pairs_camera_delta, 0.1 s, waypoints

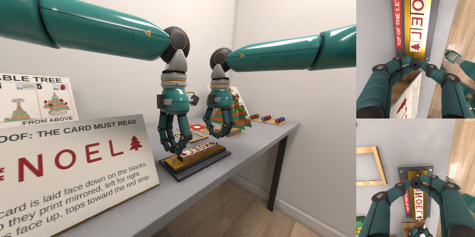R 135 49 420, 0 98 21, 59 18 -79, 17, tips 0 -18 145, 12 17 146, -12 16 146. L -10 72 307, 0 98 20, 59 16 -79, 17, tips 0 18 145, 12 -16 146, -12 -15 146. Base. Camera 205, 0 -98 -21

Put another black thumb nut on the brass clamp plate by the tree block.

R: position x=+3 y=+7 z=-1 rotation rx=-0.5 ry=-13.7 rz=-2.9 grip=-14 thumb thumb_x=+0 thumb_y=+8 thumb_z=-3 index index_x=+0 index_y=-5 index_z=-1 middle middle_x=+0 middle_y=-8 middle_z=-3 | L: position x=-1 y=+8 z=+2 rotation rx=+0.5 ry=-12.6 rz=-3.2 grip=-15 thumb thumb_x=+0 thumb_y=-7 thumb_z=-3 index index_x=+0 index_y=+6 index_z=-2 middle middle_x=+0 middle_y=+7 middle_z=-3 | base forward=+0 left=+0 turn_left=+0.0
